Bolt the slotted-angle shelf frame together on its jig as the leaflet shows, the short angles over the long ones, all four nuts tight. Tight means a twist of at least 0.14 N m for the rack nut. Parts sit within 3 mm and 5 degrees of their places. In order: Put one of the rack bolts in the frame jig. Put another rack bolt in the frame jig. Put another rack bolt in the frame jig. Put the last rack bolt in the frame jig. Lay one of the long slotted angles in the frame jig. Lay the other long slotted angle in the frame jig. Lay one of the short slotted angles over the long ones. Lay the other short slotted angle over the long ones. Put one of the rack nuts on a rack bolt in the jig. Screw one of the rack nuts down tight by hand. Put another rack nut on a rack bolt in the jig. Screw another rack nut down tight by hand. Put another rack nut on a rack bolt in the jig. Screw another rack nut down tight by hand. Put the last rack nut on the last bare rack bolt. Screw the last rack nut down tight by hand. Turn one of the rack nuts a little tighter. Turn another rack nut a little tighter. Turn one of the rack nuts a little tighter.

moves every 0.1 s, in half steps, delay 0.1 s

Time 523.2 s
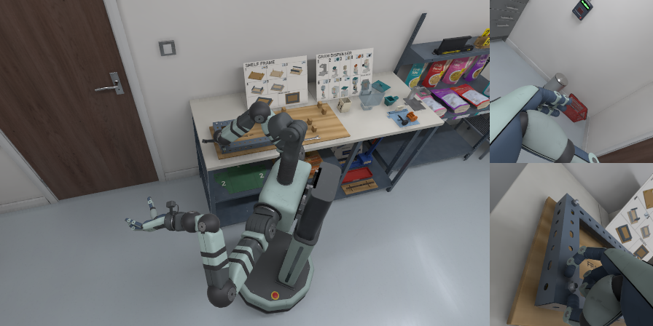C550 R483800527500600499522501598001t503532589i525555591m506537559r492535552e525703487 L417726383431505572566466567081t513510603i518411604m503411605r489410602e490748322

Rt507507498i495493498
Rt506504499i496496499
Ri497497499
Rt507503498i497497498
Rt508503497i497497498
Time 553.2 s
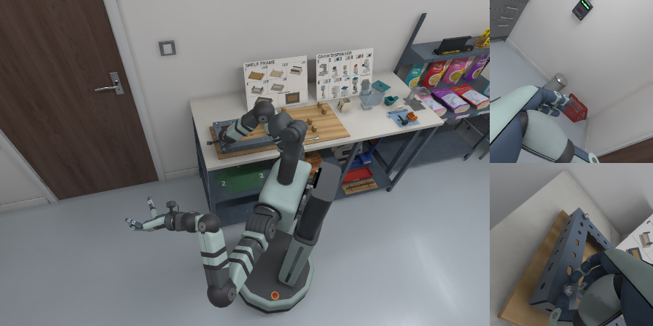C550 R484800528500600500498500600013t514522591i514557592m505537562r492534555e528700485 L417726383431505572567466567081t513510603i518411604m503411605r489410602e490748322

R504502502t500501500i500499500m500499500
R503504500t500502499i500498499m500500499
R503504500t500500501i500501501m500500501
R501504502t500500501
Rt500499500
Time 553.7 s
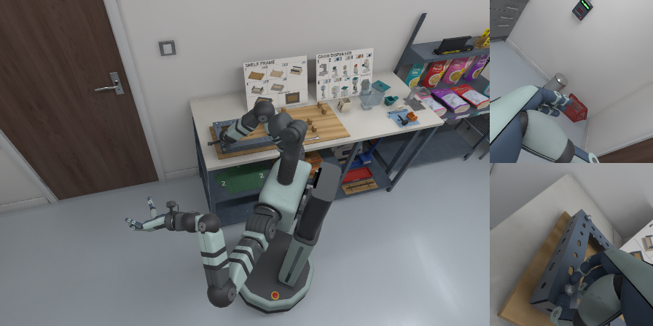C550 R484800528500600500495500600009t514524590i515555591m505536562r492534555e528700485 L417726383431505572566466567081t513510603i518411604m503411605r489410602e490748322

R503504500498500501500
hold
Ri499501501
hold
R503508500
R503512500i499502502
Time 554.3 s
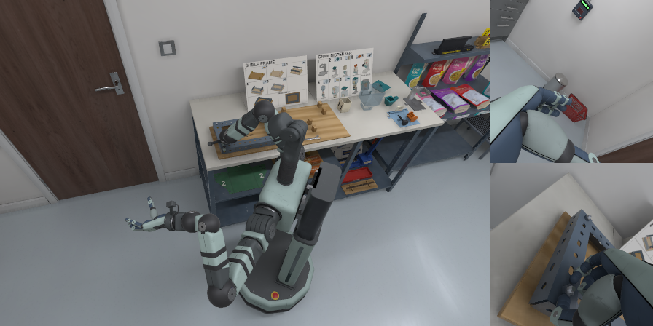C550 R484800528500600500495500600010t514523590i515555591m505536563r492534555e528700486 L417726383431505572566466567081t513510603i518411604m503411605r489410602e490748322

R503516500
Rt500500501
Ri499502503
hold
Rt500500502i499503504
hold
Rt500501502i499501503
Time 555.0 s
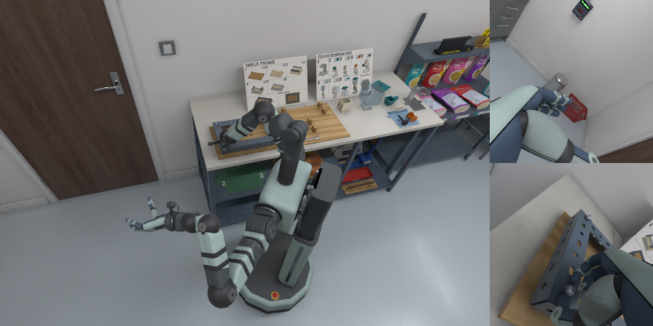C550 R484801528499600501495499600009t514524590i515555590m505536563r492534555e528701486 L417726383431505572567466566081t513510603i518411604m503411605r489410602e490748322

R503520500t500504501i500497502
R504522499497498497500i500496501
hold
R503524497t500498501i500497502
Ri500497502
hold
R503524497i500497502
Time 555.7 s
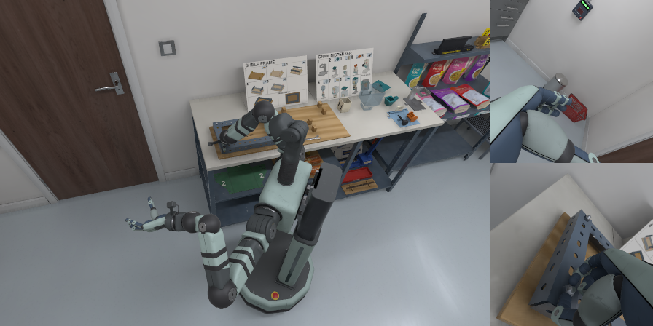C550 R484801529499600501495499600006t514524589i515549590m505536563r492534555e528701486 L418726383431505572567466566081t513510603i518411604m503411605r489410602e490748322

hold
Ri500497502
R505526496496500495500
R505526496496506495500
R505524496497514497500i500498502
R505526496497526497500i500502502
R505526496497534497500t502505499i501497499m500500498r500500499
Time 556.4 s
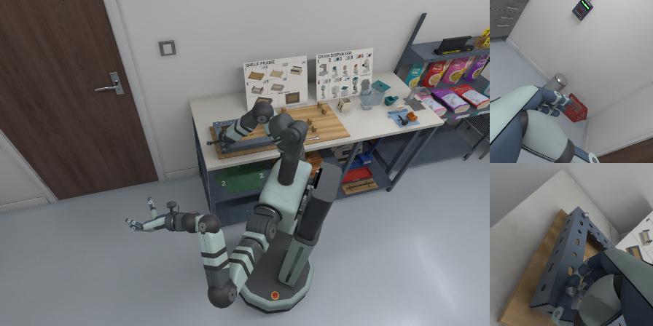C550 R484801529499600501506499600005t513524589i516547589m505536563r492534555e526702485 L417726383431505572567466566081t513510603i518411604m503411605r489410602e490748322

R503524495497536497500t503512496i501492496m500500497r500500497
R505524496497536497500t504516495i502487494
R506524498497530497500m500500497
R506526498496522495500t506514494m500500497r500500498
R507526496496512495500r500500498
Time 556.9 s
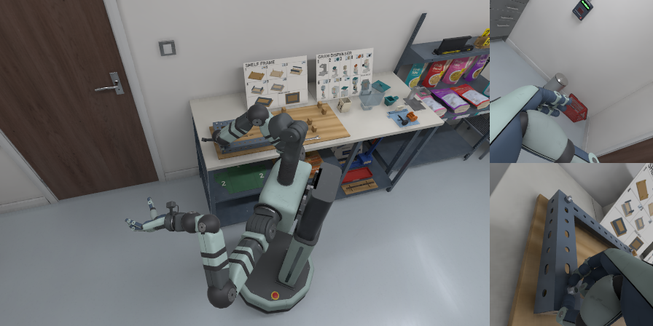C550 R484801528499600501532499595004t510527589i516549589m505537559r492534552e522705485 L417726383431505572566466566081t513510603i518411604m503411605r489410602e490748322

hold
R507526496497502497500m500500497r500500498
hold
hold
Rt511513494m500500498r500501498
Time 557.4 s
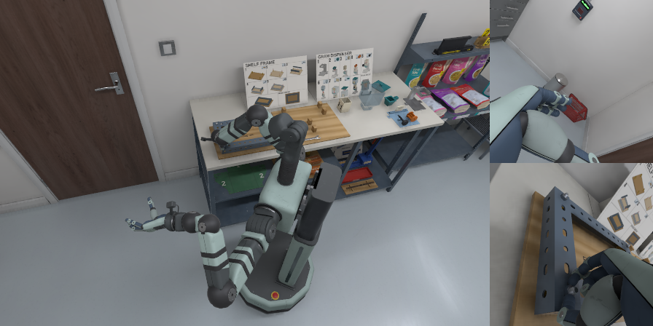C550 R484801528499600501535499594004t509527589i516549589m505537555r492534549e521705485 L417726383431505572567466566081t513510603i518411604m503411605r489410602e490748322

Rt510508497i501491496
hold
Rt510508497
hold
hold
